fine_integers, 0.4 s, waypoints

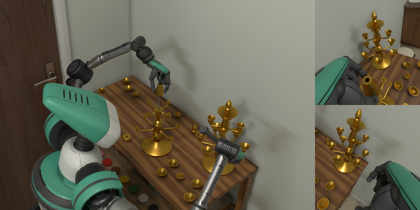R 518 -270 309, -9 24 -97, 92 40 1, 38, tips 15 11 125, 15 83 125, 6 44 74, -10 40 66, -21 39 60. L 493 189 337, -19 -33 -92, -91 40 4, 20, tips 17 -22 124, 15 -69 126, 7 -45 63, -10 -43 56, -22 -42 51. Base. Camera -166 -1066 1336, 36 71 -61, 90 -44 4
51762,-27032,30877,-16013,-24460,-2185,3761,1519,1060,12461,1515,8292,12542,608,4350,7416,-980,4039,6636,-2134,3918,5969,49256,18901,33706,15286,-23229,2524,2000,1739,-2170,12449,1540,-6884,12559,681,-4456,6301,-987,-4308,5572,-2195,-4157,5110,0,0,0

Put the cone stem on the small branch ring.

51731,-27050,30894,-16014,-24462,-2191,3740,1518,1052,12461,1520,8291,12542,606,4351,7426,-984,4051,6640,-2094,3847,5964,49231,18945,32705,15286,-23227,2525,488,2017,-5868,11051,2122,-3359,10979,683,-4463,6300,-997,-4333,5548,-2159,-4162,5124,0,-8,-3
